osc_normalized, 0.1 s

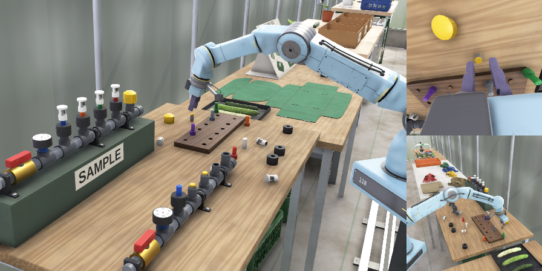R 540 -559 58, 19 -19 -96, -70 -71 0, 25. Base. Camera 1078 882 571, -35 -86 -37, -93 36 5

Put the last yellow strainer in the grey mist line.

[0.000, 0.003, -0.010, -0.005, -0.007, 0.001, 0.30, 0.000, 0.000, 0.000]
